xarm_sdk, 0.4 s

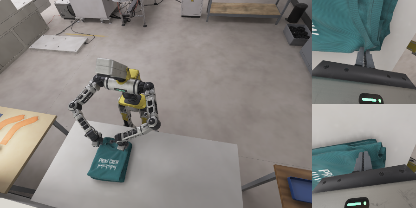R 469 -121 99, -5 -1 -100, -98 -21 5, 3. L 445 107 102, -9 1 -100, -100 2 9, 4. Base. Camera 834 564 1391, -55 -21 -81, -27 96 -6
right.set_servo_cartesian([469.3, -120.6, 98.8, 176.9, 0.0, -77.7])
right.set_gripper_position(20)
left.set_servo_cartesian([445.2, 106.8, 102.2, 175.0, 0.3, -91.2])
left.set_gripper_position(32)
base.move(0.0, 0.0, 0.0)

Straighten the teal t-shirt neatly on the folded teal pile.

right.set_servo_cartesian([461.3, -122.3, 116.6, 181.8, -0.1, -77.7])
right.set_gripper_position(35)
left.set_servo_cartesian([437.4, 105.5, 118.5, 181.4, 0.1, -91.2])
left.set_gripper_position(15)
base.move(-0.1, 0.0, 0.0)
